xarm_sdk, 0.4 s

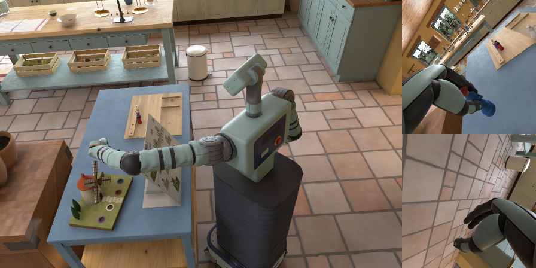R 141 -595 598, -50 -62 -61, 87 -35 -36, 30, tips 13 18 105, 17 61 105, 4 60 106. L 581 437 1044, 23 -13 -96, -84 47 -27, 13, tips 12 -24 105, 18 -49 106, 3 -51 105. Base. Camera -550 843 2134, 53 -50 -68, -72 -69 -6
right.set_servo_cartesian([141.2, -594.7, 598.2, -149.2, 45.1, 90.9])
right.set_gripper_position(316)
right.move_thumb(12.8, 17.9, 104.6)
right.move_index(17.4, 60.8, 105.1)
right.move_middle(3.7, 60.1, 105.6)
left.set_servo_cartesian([581.2, 436.5, 1043.7, -164.6, -0.2, -119.5])
left.set_gripper_position(139)
left.move_thumb(12.3, -24.2, 104.9)
left.move_index(17.8, -48.9, 106.3)
left.move_middle(3.5, -51.0, 105.2)
base.move(0.0, 0.0, 0.0)

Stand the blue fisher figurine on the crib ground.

right.set_servo_cartesian([142.3, -597.5, 595.0, -149.2, 44.9, 91.0])
right.move_thumb(12.8, 18.0, 104.6)
right.move_index(17.3, 60.0, 105.1)
left.set_servo_cartesian([583.3, 431.5, 1044.7, -164.9, 0.0, -119.5])
left.set_gripper_position(4)
left.move_thumb(13.8, -37.3, 101.1)
left.move_index(17.0, -39.2, 103.1)
left.move_middle(3.7, -48.8, 104.1)
base.move(-8.9, 10.3, 0.5)
